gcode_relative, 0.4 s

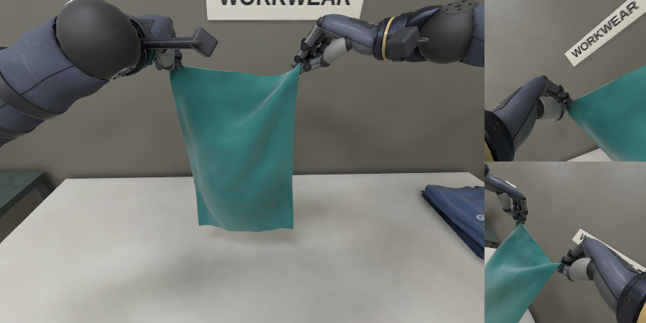R 624 -118 1351, 49 50 -71, 49 51 70, 0, tips 18 43 124, 21 55 127, 4 48 126, -12 47 121, -28 49 109. L 615 135 1351, 71 2 -71, -71 -2 -71, 0, tips 18 -50 121, 24 -57 126, 5 -51 123, -13 -50 122, -28 -51 109. Base. Head 0 33. Camera 139 0 1439, 84 0 -54, 0 -100 0

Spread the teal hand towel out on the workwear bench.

T1 G91 G1 X51.2 Y-3.0 Z-5.5 A0.3 B0.2 C-1.6 S0.0
T2 G91 G1 X44.3 Y4.6 Z-5.2 A0.0 B-0.8 C0.0 S0.0
